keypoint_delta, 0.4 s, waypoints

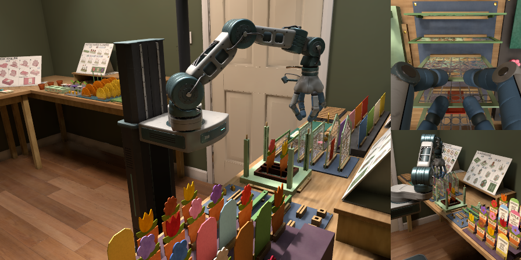R 417 380 1227, 0 100 0, 99 0 15, 34, tips 0 -27 157, 27 0 157, 0 27 157, -27 0 157. Base. Camera 552, -1 32 95, 100 4 0

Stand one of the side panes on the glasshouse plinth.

R499531500501501499501501499i500500500m500500500r500500500
